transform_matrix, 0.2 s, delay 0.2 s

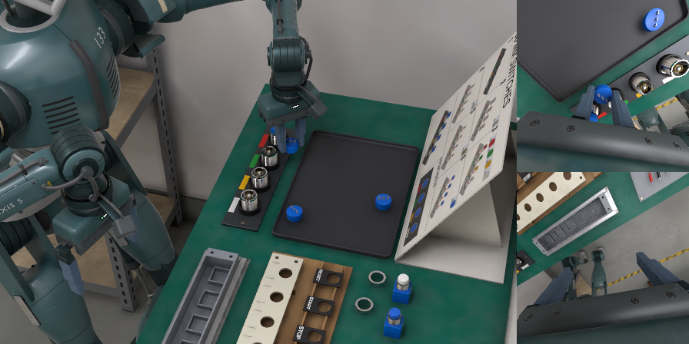R 379 -243 240, 0 0 -100, 0 -100 0, 110. L 368 275 76, 1 0 -100, -52 -86 -1, 28. Base. Camera 1076 -783 1195, -44 58 -68, 82 57 -4
right matrix: 1.000 0.000 -0.001 0.379 0.000 -1.000 0.001 -0.243 -0.001 -0.001 -1.000 0.240; gripper: 0.110
left matrix: 0.856 -0.517 0.013 0.368 -0.517 -0.856 0.004 0.275 0.010 -0.010 -1.000 0.076; gripper: 0.028
base: 0.000 0.000 0.000

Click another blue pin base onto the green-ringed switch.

right matrix: 1.000 0.000 0.000 0.379 0.000 -1.000 0.001 -0.243 0.000 -0.001 -1.000 0.240
left matrix: 0.690 -0.724 0.008 0.327 -0.724 -0.690 -0.003 0.263 0.008 -0.004 -1.000 0.073; gripper: 0.017
